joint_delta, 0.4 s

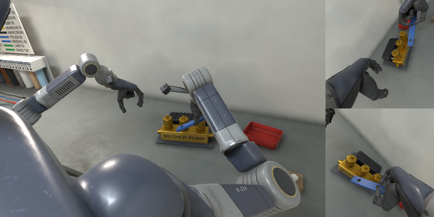R joints 21 68 -58 86 43 -86 30, 584 -55 149, 1 0 -100, 95 31 1, 10, tips 19 29 108, 18 63 108, 6 45 63, -10 41 57, -22 41 52. L joints 55 76 -66 99 68 -80 15, 532 217 173, 0 -1 -100, -93 37 0, 56, tips 15 -11 125, 24 -82 125, 6 -82 125, -10 -40 66, -21 -39 60. Torso joints 589. Base. Camera -1 -333 594, 69 51 -51, 54 -84 -11

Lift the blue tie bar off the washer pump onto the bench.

R674445515625572474382490t500512494i502488493m500500500r500500500l500501499 L479499510455559511379476t501487499i499506500m500507499r500500498l500500499 B500500500
